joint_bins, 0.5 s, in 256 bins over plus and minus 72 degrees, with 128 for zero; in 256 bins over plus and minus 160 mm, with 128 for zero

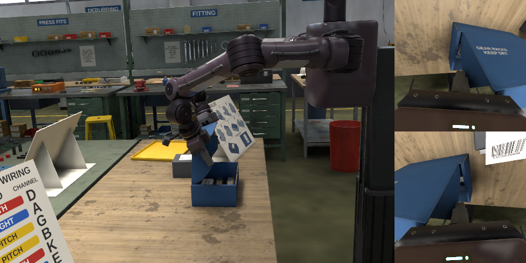R joints 96 30 -119 76 -68 41 141, 478 -141 167, -40 32 -86, -15 -95 -28, 0. L joints 94 27 -116 72 -72 40 138, 483 127 168, -41 -30 -86, 12 -95 27, 0. Torso joints 897. Base. Camera 353 1417 575, 12 -97 -23, -99 -12 -5

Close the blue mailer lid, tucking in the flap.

123 141 134 150 141 101 137 1 122 143 135 152 143 100 138 0 127 128 128 128
